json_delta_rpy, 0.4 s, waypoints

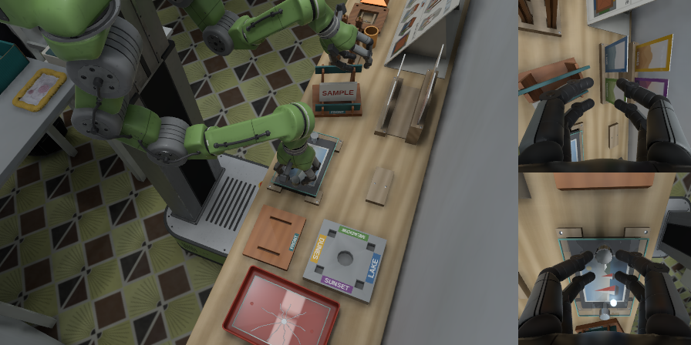R 390 -71 51, 0 5 -100, -100 -1 0, 31, tips 18 -24 147, 18 24 147, -18 23 146, -18 -23 146. L 456 246 191, 49 29 -82, 86 -5 50, 32, tips 19 24 147, 18 -24 147, -18 -24 146, -18 24 146. Base. Camera 596 -561 986, -28 42 -86, 92 39 -11

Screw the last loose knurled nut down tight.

{"right": {"position": {"x": -15.0, "y": -8.3, "z": 0.5}, "rotation": {"roll": 0.2, "pitch": -0.5, "yaw": 56.4}, "thumb": {"thumb_x": 0.0, "thumb_y": 0.2, "thumb_z": -0.2}, "index": {"index_x": 0.0, "index_y": 0.1, "index_z": -0.1}, "middle": {"middle_x": 0.0, "middle_y": 0.3, "middle_z": 0.1}, "ring": {"ring_x": 0.0, "ring_y": 0.2, "ring_z": 0.1}}, "left": {"position": {"x": -0.2, "y": -0.1, "z": 0.1}, "thumb": {"thumb_x": -0.3, "thumb_y": 0.8, "thumb_z": 0.5}, "index": {"index_x": 0.0, "index_y": 0.3, "index_z": -0.1}, "middle": {"middle_x": 0.0, "middle_y": 0.8, "middle_z": 0.0}, "ring": {"ring_x": 0.0, "ring_y": -0.6, "ring_z": 0.0}}}
